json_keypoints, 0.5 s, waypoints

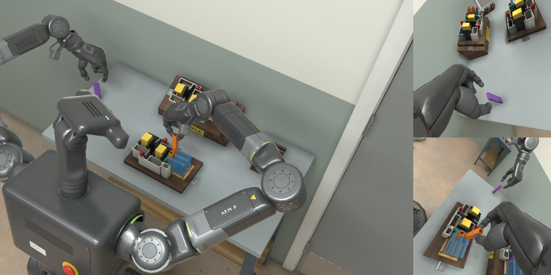R 420 -43 167, 0 1 -100, 6 100 1, 2, tips 15 34 124, 16 57 125, 6 45 62, -10 42 56, -22 41 51. L 520 338 108, 0 0 -100, -45 90 0, 25, tips 15 -19 124, 15 -74 126, 7 -44 74, -10 -40 66, -22 -39 60. Base. Camera -345 -509 1277, 57 27 -78, 50 -86 7
{"right": {"points": [420.0, -43.9, 286.5, 419.5, -54.1, 166.5, 420.8, -32.0, 166.6], "thumb": [15.1, 33.9, 123.8], "index": [16.3, 57.0, 124.8], "middle": [6.5, 45.0, 62.4], "ring": [-10.0, 41.9, 56.3], "little": [-21.7, 41.1, 50.8]}, "left": {"points": [519.6, 338.4, 227.9, 509.5, 358.6, 107.9, 529.6, 318.2, 107.9], "thumb": [14.5, -19.0, 124.1], "index": [15.2, -74.4, 125.6], "middle": [6.6, -43.9, 73.7], "ring": [-9.9, -40.0, 65.7], "little": [-21.7, -39.0, 59.5]}, "base": [0.0, 0.0, 0.000]}

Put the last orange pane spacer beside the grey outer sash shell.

{"right": {"points": [419.9, -44.3, 258.6, 419.5, -53.5, 138.5, 420.7, -33.5, 138.7], "thumb": [16.2, 43.4, 120.8], "index": [18.0, 47.7, 122.0], "middle": [6.4, 45.2, 63.2], "ring": [-10.5, 41.4, 56.9], "little": [-21.4, 41.1, 50.7]}, "left": {"points": [519.6, 338.3, 228.0, 509.5, 358.5, 108.0, 529.5, 318.2, 108.0], "thumb": [14.6, -18.8, 124.1], "index": [15.1, -73.9, 125.6], "middle": [6.6, -44.0, 73.5], "ring": [-9.9, -40.0, 65.8], "little": [-21.5, -39.0, 59.6]}}
